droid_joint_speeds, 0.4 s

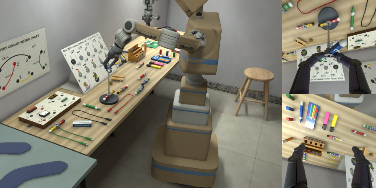R joints 141 15 -116 100 -70 44 81, 376 -162 245, 0 0 -100, 0 100 0, 126, tips 0 -74 146, 0 74 147. L joints 134 60 -121 86 -65 22 0, 506 418 225, 44 -27 -86, 52 86 -1, 18, tips 0 17 145, 0 -18 146. Torso joints 420. Base. Camera 68 1910 910, 14 -86 -49, -98 -18 3

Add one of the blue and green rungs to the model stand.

[0.00, 0.00, 0.00, 0.00, 0.00, 0.00, 0.00, 0.00, 0.000, 0.000, 0.000, 0.000, 0.000, 0.000, -0.05, 0.03, 0.00, 0.02, 0.04, -0.02, -0.03, 0.97, 0.000, 0.000, 0.000, 0.000, 0.000, 0.000, 0.000, 0.000, 0.000, 0.000]
